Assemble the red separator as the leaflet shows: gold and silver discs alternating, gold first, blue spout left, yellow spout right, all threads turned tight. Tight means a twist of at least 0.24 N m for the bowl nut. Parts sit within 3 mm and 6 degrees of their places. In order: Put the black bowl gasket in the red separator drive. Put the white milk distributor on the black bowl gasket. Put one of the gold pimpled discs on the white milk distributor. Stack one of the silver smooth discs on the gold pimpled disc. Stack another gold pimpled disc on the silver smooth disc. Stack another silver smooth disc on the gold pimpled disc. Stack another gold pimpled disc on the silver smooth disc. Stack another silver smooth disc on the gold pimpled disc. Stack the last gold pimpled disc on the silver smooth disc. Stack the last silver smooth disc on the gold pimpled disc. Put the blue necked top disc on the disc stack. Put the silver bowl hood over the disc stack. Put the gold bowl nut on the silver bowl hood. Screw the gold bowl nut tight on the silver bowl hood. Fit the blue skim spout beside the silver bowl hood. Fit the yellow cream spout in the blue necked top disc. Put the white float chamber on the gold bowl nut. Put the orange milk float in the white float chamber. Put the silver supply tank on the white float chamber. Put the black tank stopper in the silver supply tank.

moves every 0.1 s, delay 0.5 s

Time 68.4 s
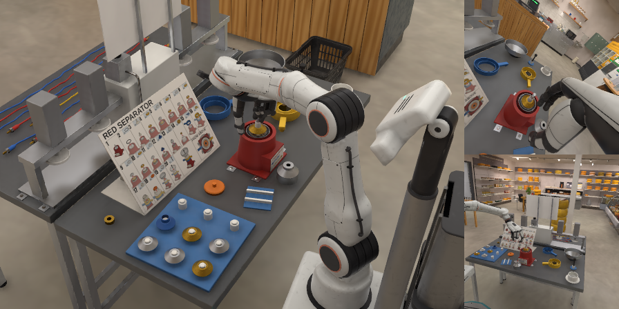C541 R516778603500600501563499577065t521523677i534610679m509610678r486557594l469555585e558688496

R486521451498505500500
R486522451498505500500
R486522452499505501500
R486524451499505501500
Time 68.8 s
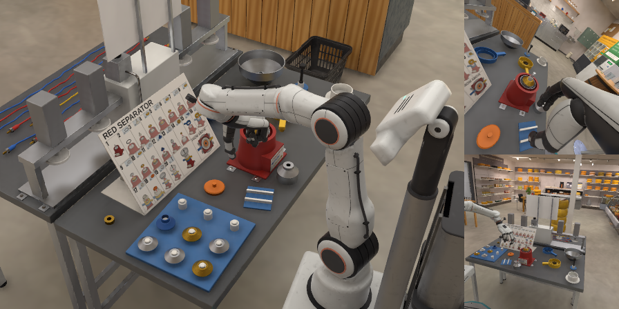C541 R509786582500600502570499571065t521523677i534610679m509610678r486557594l469555585e560686488

R487524452498505500500
R487525452498505500500
R487527453498504501500
R487529454498504501500
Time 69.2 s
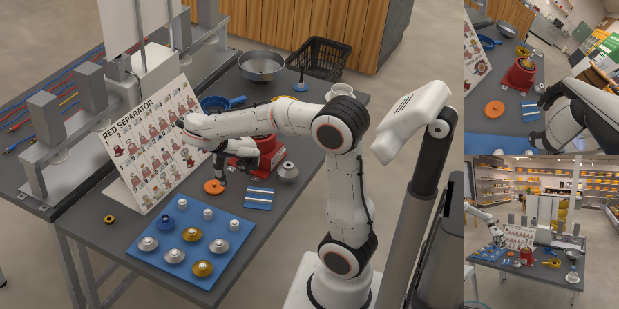C541 R503795560500600501575499566065t521523677i534610679m509610678r486557594l469555585e559686485

R489528460498504501500
R492525470498503500500
R496517482498502500500
R499508492
